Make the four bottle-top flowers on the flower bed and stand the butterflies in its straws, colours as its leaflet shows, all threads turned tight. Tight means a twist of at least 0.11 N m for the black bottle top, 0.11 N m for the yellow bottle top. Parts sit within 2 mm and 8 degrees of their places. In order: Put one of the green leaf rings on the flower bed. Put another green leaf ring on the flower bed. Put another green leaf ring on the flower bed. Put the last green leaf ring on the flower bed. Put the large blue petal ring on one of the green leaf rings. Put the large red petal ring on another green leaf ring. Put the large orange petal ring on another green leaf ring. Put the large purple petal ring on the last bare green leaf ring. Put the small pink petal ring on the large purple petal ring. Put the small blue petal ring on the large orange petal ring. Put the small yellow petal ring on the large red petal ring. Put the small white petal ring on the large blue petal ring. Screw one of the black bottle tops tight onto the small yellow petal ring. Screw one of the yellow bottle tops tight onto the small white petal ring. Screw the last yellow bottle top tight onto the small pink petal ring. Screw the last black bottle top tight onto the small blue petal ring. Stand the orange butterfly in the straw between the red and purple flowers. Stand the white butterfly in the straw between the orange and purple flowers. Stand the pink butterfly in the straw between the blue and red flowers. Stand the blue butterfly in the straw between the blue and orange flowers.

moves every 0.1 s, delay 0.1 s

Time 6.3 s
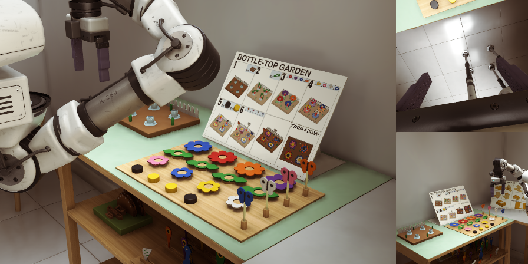C522 R446570510499600499563500423110e502546450

hold
R500498500
R500494500e500494500
R500488500e500488500
R500483500e500482500
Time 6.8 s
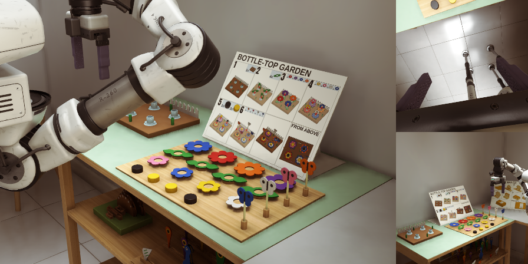C522 R446568510499600499563500423110e502545450

R500478500e500479500
R500474500e499477501
R500476500e499478501
R500479500e500479500
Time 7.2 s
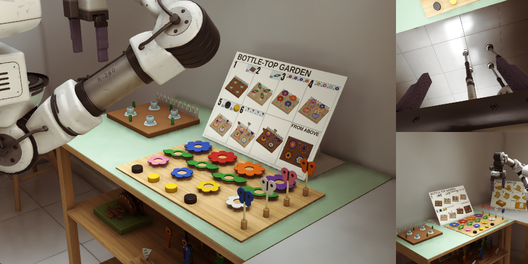C522 R446558510499600499563500423110e502536450

R500479500e500479500
R500480500e500479500
R500480500e500479500
R500479500e500479500
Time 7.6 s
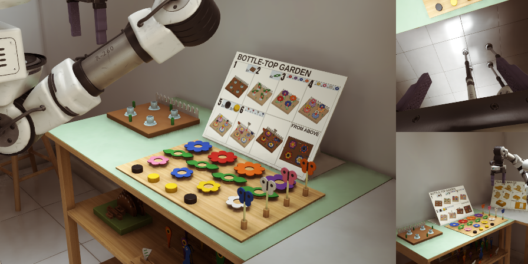C522 R446549510499600499563500423110e502527450

R500479500e500479500
R500479500e500479500
R500479500e500479500
R500480500e500479500
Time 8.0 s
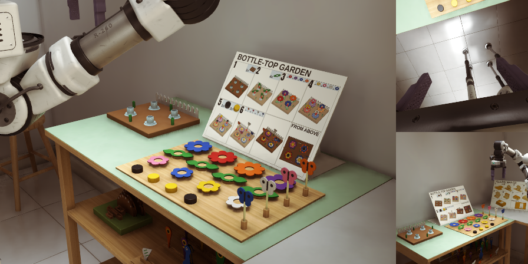C522 R446540510499600499563500423110e502517450

R500479500e500479500
R500480500e500480500
R500480500e500480500
R500481500e500480500
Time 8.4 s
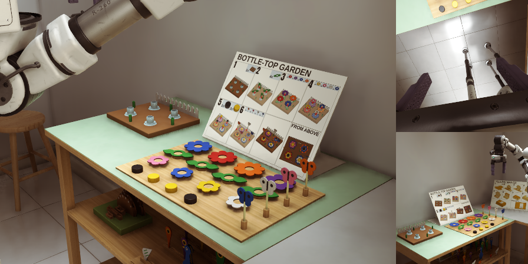C522 R446531510499600499563500423110e502508450

R500485500e501482500
R500491500e502487499
hold
hold
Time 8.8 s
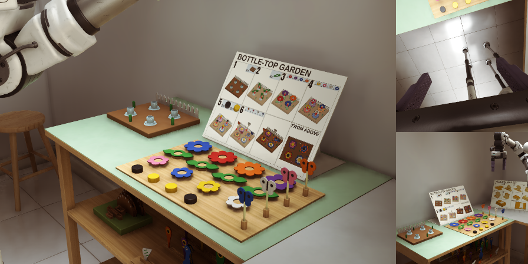C522 R446525510499600499563500423110e502501450

hold
hold
hold
hold
B503504503
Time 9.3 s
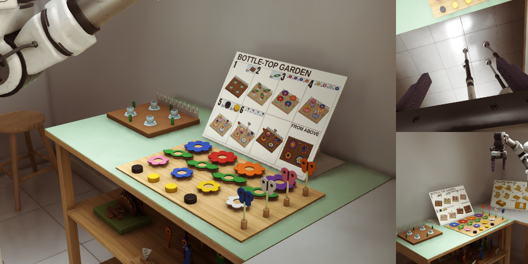C522 R446525510499600499563500423110e502501450

B507510507
B511518512
B515524516
B519530520
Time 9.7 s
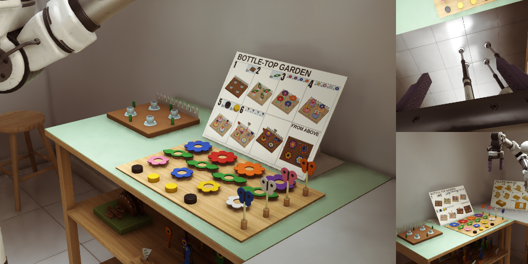C522 R443525518499600500565500424110e501501457

B522534523
B524538525
B525540527
B526541528
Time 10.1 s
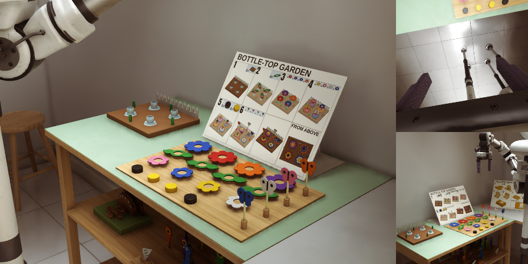C522 R433525541499600499571500429110e495501482

B525540528
B524538526
B523536524
B520532522
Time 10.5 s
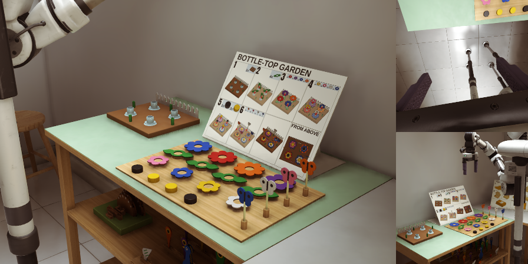C522 R419525565500600499576500435110e486501512

B517527518
R500499499 B514521514
B510514510
B505507506
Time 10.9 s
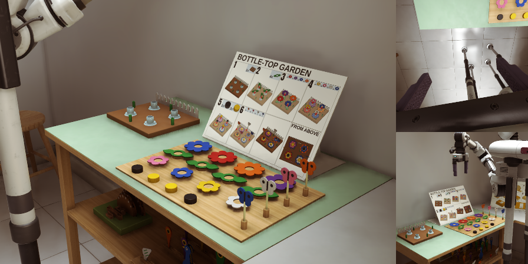C522 R409525580500600499579500439110e479500532

hold
hold
hold
hold
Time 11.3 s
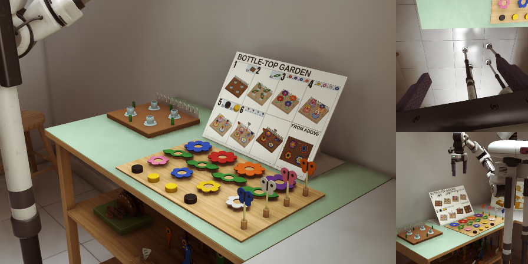C522 R408525581500600499580500440110e477500535

hold
hold
hold
R504506500500502500460
R510513499500505500460
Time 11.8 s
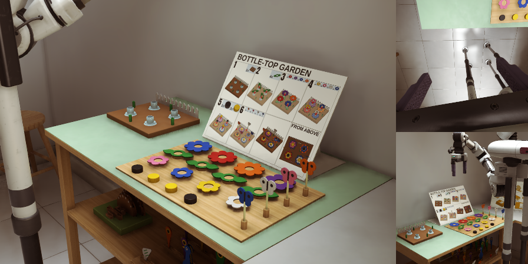C522 R408525581500600499580500440110e477500535

R519524498500509500460
R527535498500513500500
R534545497500516500460
R538550497500518500466e516530463
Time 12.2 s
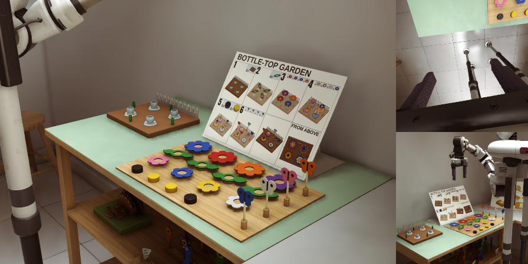C522 R416535581499600499571500430086e482507529

R539551496500518500500e513530460
R540551496500518499500e506519456
R540552497501519499500e501513454
R540551496501519499500e500516460
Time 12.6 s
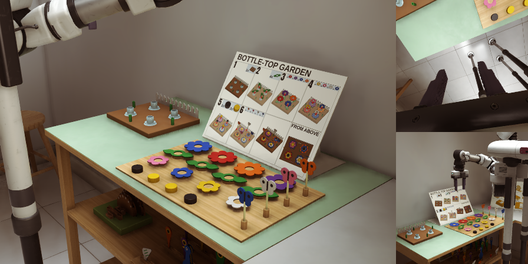C522 R432558579499600499550500413052e488519512

R539551496500519500500e501523468
R539552496500519500500
R540552497500519499500
R540551496501519499500
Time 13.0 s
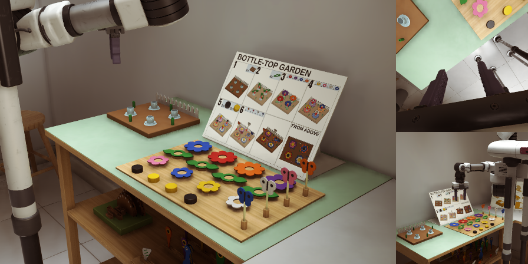C522 R449580578499600499523500403052e488528497

R540551496501519499500
R540551496500519499500
R540552497500518499500
R540552497500518499500
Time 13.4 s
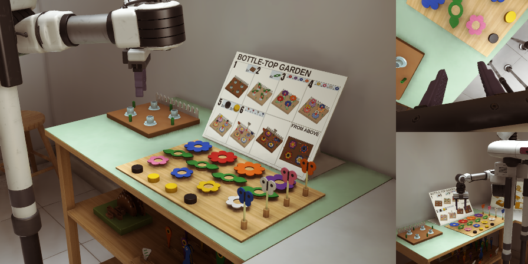C522 R466603576499600500494500400052e487539489

R540552496500519499500
R539551496500519499500
R533548497501515499500
R525543498501511499500e498526501
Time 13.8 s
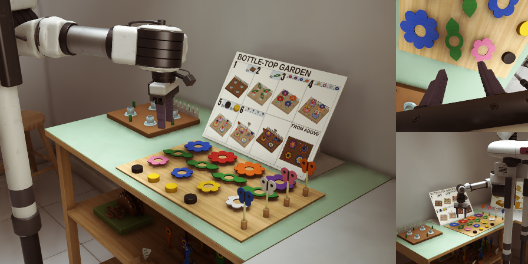C522 R482626575499600500467499406052e487550486

R514532499500506499500
R506520501
R502509501500501499500
hold
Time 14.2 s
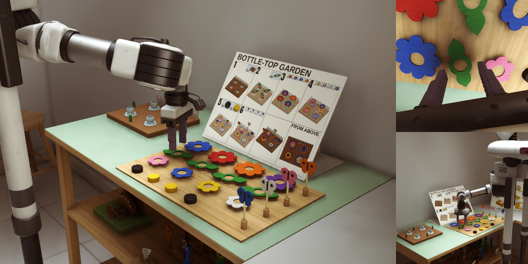C522 R489640574499600500457500409052e486559487

hold
R498506502
R496512503
R497514503
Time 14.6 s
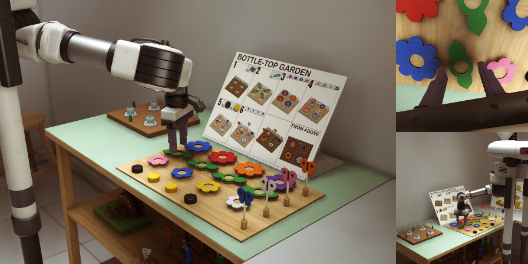C522 R489642575500600500457500410052e486560487

R499512502
R499508501
R500504500500500500482
hold
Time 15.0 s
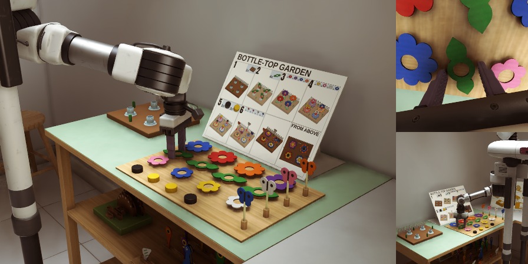C522 R488647576500600500457500410052e486562489

hold
hold
hold
hold
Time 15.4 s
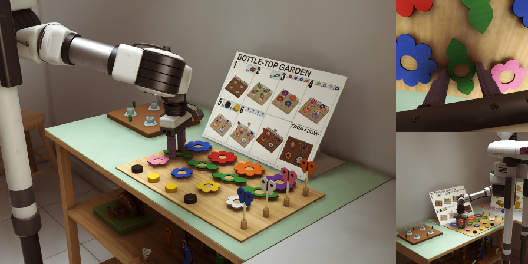C522 R488647576500600500457500410043e486562489

R500499500
R500494500
R500487502
R499481510500499500500
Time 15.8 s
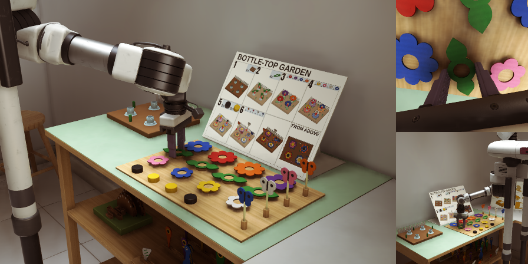C522 R488646576500600500457500410042e486562489

R498479521500497500500
R498483537500495500500e509497532
R497488550500493500500e510501546
R496490557500492500500e508502554
